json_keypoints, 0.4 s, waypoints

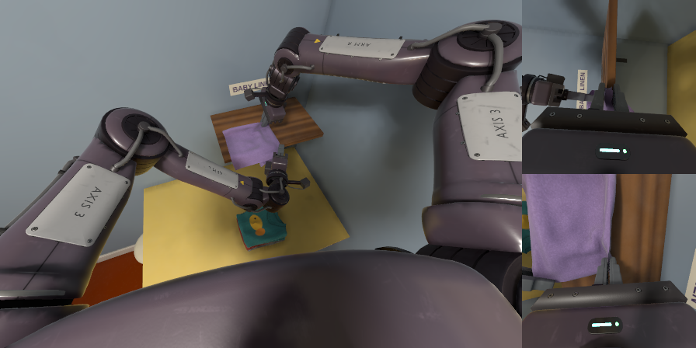R 640 -121 399, 27 20 -94, 94 15 31, 3. L 531 -163 358, 94 -33 -11, -10 3 -99, 15. Base. Camera 127 -15 840, 54 -10 -83, -18 -98 0
{"right": {"points": [607.1, -144.9, 512.1, 629.3, -122.3, 395.8, 650.8, -118.9, 402.8]}, "left": {"points": [418.2, -123.4, 370.9, 528.8, -162.9, 340.9, 532.3, -164.1, 375.4]}, "base": [0.0, 0.0, 0.000]}

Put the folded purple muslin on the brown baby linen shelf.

{"right": {"points": [607.7, -145.1, 512.3, 630.1, -122.5, 396.1, 651.3, -119.1, 403.0]}, "left": {"points": [418.2, -123.9, 376.2, 529.5, -163.2, 351.0, 532.0, -164.0, 376.0]}, "base": [-0.3, -0.1, 0.000]}
